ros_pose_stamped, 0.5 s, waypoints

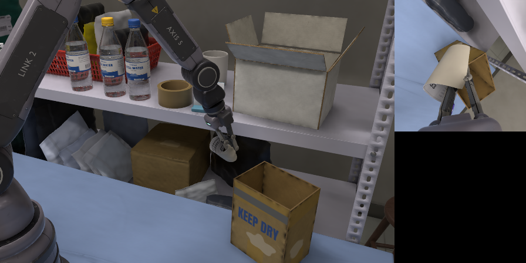R 473 46 245, 39 4 -92, 90 20 39, 1. Camera 144 -581 640, 33 83 -45, 93 -37 0
pose: {position: {x: 0.4729, y: 0.0459, z: 0.2451}, orientation: {x: 0.615, y: 0.762, z: 0.143, w: 0.142}}
gripper: {position: 0.0012}

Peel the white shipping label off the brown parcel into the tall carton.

pose: {position: {x: 0.4826, y: -0.0105, z: 0.2770}, orientation: {x: 0.750, y: 0.650, z: 0.092, w: 0.081}}
gripper: {position: 0.0000}
